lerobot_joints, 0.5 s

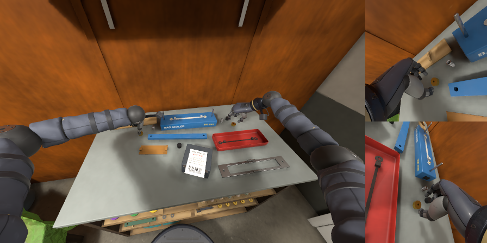R joints 64 41 -53 55 95 -67 -69, 682 -316 49, 19 -3 -98, 39 92 5, 24, tips 15 20 124, 15 74 126, 7 43 74, -10 40 66, -22 39 59. L joints 82 42 -95 99 41 -84 81, 603 245 49, -2 20 -98, -94 -34 -5, 24, tips 15 -20 124, 15 -74 126, 6 -44 74, -10 -40 66, -21 -39 60. Torso joints 630. Base. Head 0 43. Camera 133 0 546, 73 0 -68, 0 -100 0
{"right_j1.pos": 63.7, "right_j2.pos": 41.3, "right_j3.pos": -52.6, "right_j4.pos": 55.4, "right_j5.pos": 94.8, "right_j6.pos": -66.5, "right_j7.pos": -69.3, "right_grip.pos": 25, "right_thumb_x.pos": 14.8, "right_thumb_y.pos": 19.9, "right_thumb_z.pos": 124.5, "right_index_x.pos": 14.8, "right_index_y.pos": 73.8, "right_index_z.pos": 125.9, "right_middle_x.pos": 6.5, "right_middle_y.pos": 43.1, "right_middle_z.pos": 74.0, "right_ring_x.pos": -9.9, "right_ring_y.pos": 40.0, "right_ring_z.pos": 66.1, "right_little_x.pos": -21.6, "right_little_y.pos": 39.0, "right_little_z.pos": 59.3, "left_j1.pos": 82.0, "left_j2.pos": 42.4, "left_j3.pos": -95.4, "left_j4.pos": 99.4, "left_j5.pos": 40.8, "left_j6.pos": -83.7, "left_j7.pos": 80.5, "left_grip.pos": 25, "left_thumb_x.pos": 15.1, "left_thumb_y.pos": -19.8, "left_thumb_z.pos": 124.3, "left_index_x.pos": 15.1, "left_index_y.pos": -73.6, "left_index_z.pos": 125.7, "left_middle_x.pos": 6.4, "left_middle_y.pos": -43.5, "left_middle_z.pos": 74.1, "left_ring_x.pos": -9.7, "left_ring_y.pos": -40.3, "left_ring_z.pos": 66.0, "left_little_x.pos": -21.3, "left_little_y.pos": -38.9, "left_little_z.pos": 59.7, "t1.pos": 629.7, "forward.pos": 0.0, "left.pos": 0.0, "turn_left.pos": 0.0, "pan.pos": 0.0, "tilt.pos": 43.0}

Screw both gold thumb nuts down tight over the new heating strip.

{"right_j1.pos": 61.2, "right_j2.pos": 41.0, "right_j3.pos": -52.4, "right_j4.pos": 54.1, "right_j5.pos": 95.1, "right_j6.pos": -64.5, "right_j7.pos": -71.7, "right_grip.pos": 24, "right_thumb_x.pos": 14.9, "right_thumb_y.pos": 20.2, "right_thumb_z.pos": 124.4, "right_index_x.pos": 14.7, "right_index_y.pos": 73.8, "right_index_z.pos": 125.8, "right_middle_x.pos": 6.4, "right_middle_y.pos": 43.3, "right_middle_z.pos": 73.4, "right_ring_x.pos": -10.0, "right_ring_y.pos": 39.9, "right_ring_z.pos": 66.1, "right_little_x.pos": -21.1, "right_little_y.pos": 39.0, "right_little_z.pos": 58.8, "left_j1.pos": 80.2, "left_j2.pos": 41.3, "left_j3.pos": -97.4, "left_j4.pos": 97.9, "left_j5.pos": 38.9, "left_j6.pos": -81.6, "left_j7.pos": 82.6, "left_grip.pos": 25, "left_thumb_x.pos": 15.2, "left_thumb_y.pos": -19.6, "left_thumb_z.pos": 124.4, "left_index_x.pos": 15.1, "left_index_y.pos": -72.9, "left_index_z.pos": 125.6, "left_middle_x.pos": 6.3, "left_middle_y.pos": -42.9, "left_middle_z.pos": 73.7, "left_ring_x.pos": -9.8, "left_ring_y.pos": -39.9, "left_ring_z.pos": 65.5, "left_little_x.pos": -21.1, "left_little_y.pos": -38.9, "left_little_z.pos": 59.7, "t1.pos": 631.0, "forward.pos": 0.0, "left.pos": 0.0, "turn_left.pos": 0.0, "pan.pos": 0.1, "tilt.pos": 43.0}
